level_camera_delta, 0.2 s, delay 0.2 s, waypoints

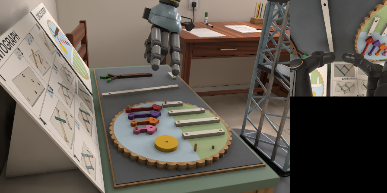R 25 247 789, -25 96 -15, 26 -8 -96, 13, tips 0 -19 157, 30 123 158, 0 17 160, -30 124 157. Camera 1123, 1 42 91, 100 -2 0

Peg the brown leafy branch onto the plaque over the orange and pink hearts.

R450510590507500493499t500500500i500502498m500500500r500500500
